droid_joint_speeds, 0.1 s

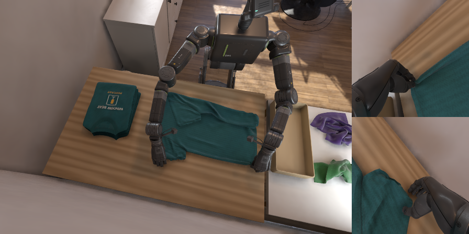R joints 90 34 -88 31 103 -49 -24, 728 -379 17, 1 0 -100, 96 27 1, 44, tips 15 18 125, 21 76 125, 4 77 125, -13 77 121, -28 79 109. L joints 75 14 -50 53 40 -66 19, 725 134 24, 0 0 -100, -99 16 0, 0, tips 15 -41 125, 21 -53 127, 2 -50 127, -12 -47 122, -28 -49 110. Torso joints 209. Base. Camera 926 -271 1070, -40 -5 -92, -10 99 -1

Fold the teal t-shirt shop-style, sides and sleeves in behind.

[0.00, 0.04, -0.01, 0.07, -0.02, 0.01, 0.04, 0.61, 0.000, 0.035, -0.005, 0.000, -0.025, 0.000, 0.000, -0.025, 0.000, 0.000, -0.025, 0.000, 0.000, -0.031, 0.000, 0.00, 0.00, 0.00, 0.00, 0.00, 0.00, 0.00, 1.00, 0.000, 0.000, 0.000, 0.000, 0.000, 0.000, 0.000, 0.000, 0.000, 0.000, 0.000, 0.000, 0.000, 0.000, 0.000, 0.000, 0.000, 0.000, 0.00]
